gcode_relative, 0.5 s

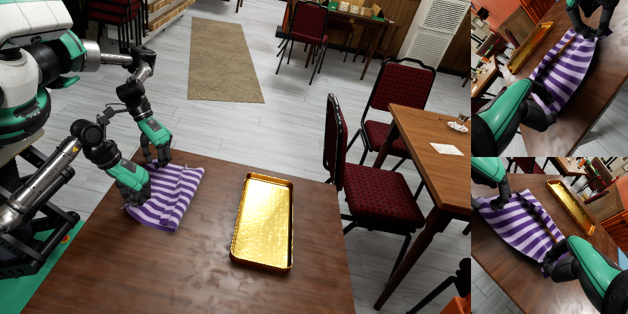R 490 -121 836, -7 -3 -100, 94 32 -8, 0, tips 16 42 122, 23 56 125, 6 56 124, -10 43 56, -22 42 51. L 473 81 813, 1 0 -100, -94 33 -1, 19, tips 16 -32 122, 23 -65 124, 6 -66 124, -10 -40 62, -21 -40 56. Base. Camera 770 -746 1464, -5 83 -56, 97 18 17

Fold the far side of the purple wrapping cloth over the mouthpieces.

T1 G91 G1 X0.0 Y0.0 Z0.0 A0.0 B0.0 C0.0 S0.4
T2 G91 G1 X7.9 Y-3.0 Z-1.2 A0.0 B0.0 C0.0 S8.2
T2 M100 (thumb) 0.2 -3.7 -0.7
T2 M100 (index) -0.2 3.8 -0.2
T2 M100 (middle) 0.0 3.4 -0.3
T2 M100 (ring) 0.1 -0.9 -3.2
T2 M100 (little) -0.9 -1.1 -3.9
